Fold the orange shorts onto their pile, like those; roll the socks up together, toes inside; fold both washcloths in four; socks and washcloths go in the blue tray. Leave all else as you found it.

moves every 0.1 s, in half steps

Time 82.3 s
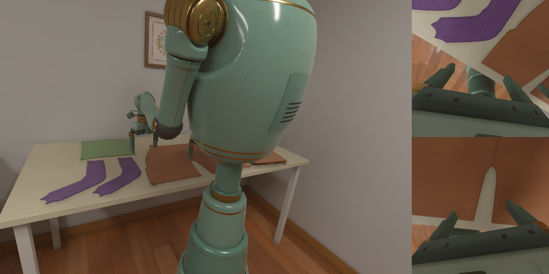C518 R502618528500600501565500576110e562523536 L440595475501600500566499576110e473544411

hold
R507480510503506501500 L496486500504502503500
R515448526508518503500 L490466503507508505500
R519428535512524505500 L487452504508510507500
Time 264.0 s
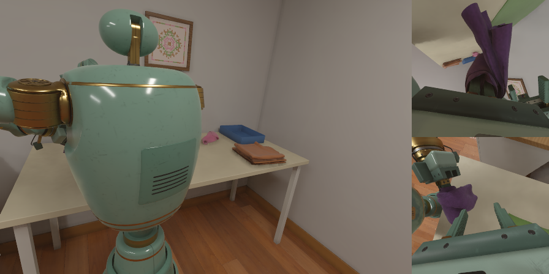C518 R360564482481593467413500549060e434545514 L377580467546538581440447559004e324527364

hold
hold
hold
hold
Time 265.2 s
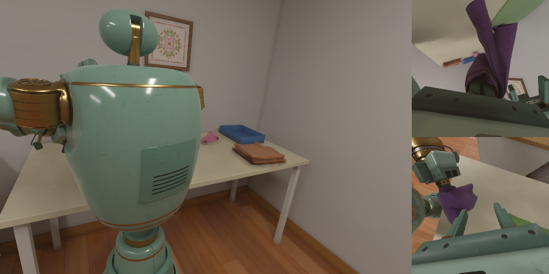C518 R360564482481593467413500549060e434545514 L377580467546538581440447559004e324527364

L500502500516510523500
L502502499518512527500
L502502499516514528500
L502502499516512528500
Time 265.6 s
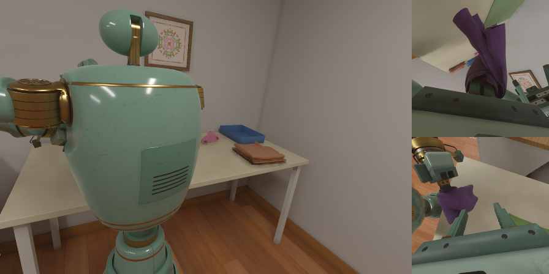C518 R360564482481593467413500549060e434545514 L377581467546537581457430557004e324529364

L502502499518512527500
L500502500518512527500
L500502500518512527500
L500502500516512528500e500508496
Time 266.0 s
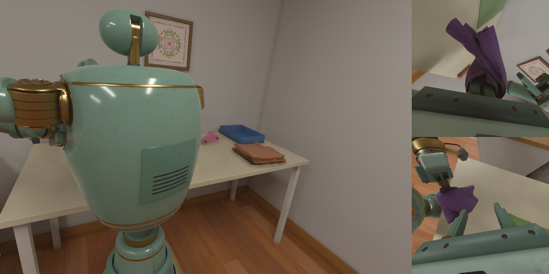C518 R360564482481593468413500549060e434545514 L377581467546535581477416549004e324529364

L502502499516512528500
L500502500518510527500
L500502500518510527500
L500502500516512528500e500508496
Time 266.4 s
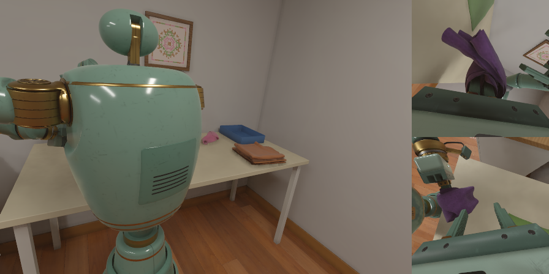C518 R360564482481593467413500549060e434545514 L377582467546534582500408539004e324530364

L502502499516512528500
L502502499518512527500
L502500499518512527500
L502500499519512529500e503516492
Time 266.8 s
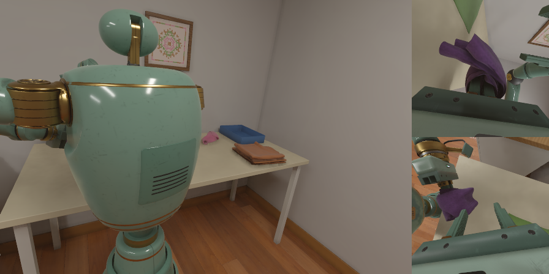C518 R360564482481593468413500549060e434545514 L377582467547534582522406526004e324531364

L502502499519510529500
L502502499516510528500
L500502500516510528500
L500502500518510527500
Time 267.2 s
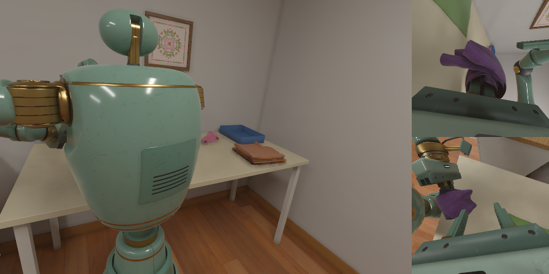C518 R360564482481593467413500549060e434545514 L377583467546533582543411512004e324536362

L500502500518512527500
L502502499516512528500
L502502499516510528500
L501502497519510529500
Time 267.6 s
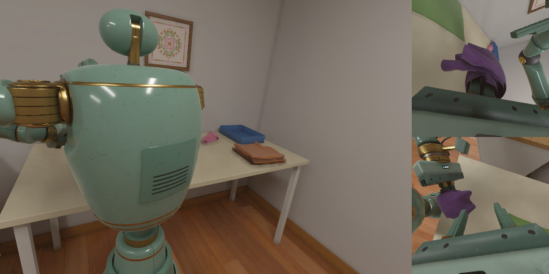C518 R360564482481593467413500549060e434545514 L377584467547532582561421496004e324536362

L499502498519510529500
L500502500518510527500
R500500500 L502502499518510527500
L502502499516510528500
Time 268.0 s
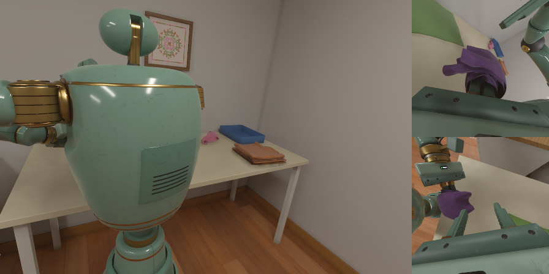C518 R360564482481593468413500549060e434545514 L377584467547531583574435482004e325538361

L500502500517510530500
L500502500519510529500
L500500500519510529500
L502500499516510528500
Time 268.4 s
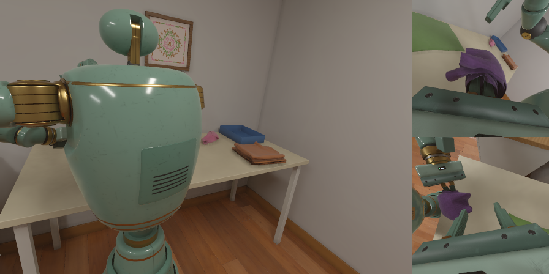C518 R360564482481593467413500549060e434545514 L377585467547530583585458467004e325540360

L502502499516510528500
L502502499518510527500
L502502499517510525500
L500500500511506517500
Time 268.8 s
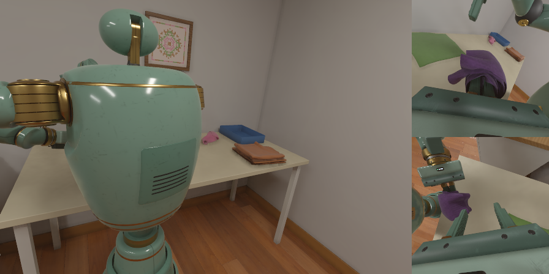C518 R360564482481593467413500549060e434545514 L377586467547529583588481457004e325541360

L500500500
hold
hold
hold
R511500504507504505510 L495498504
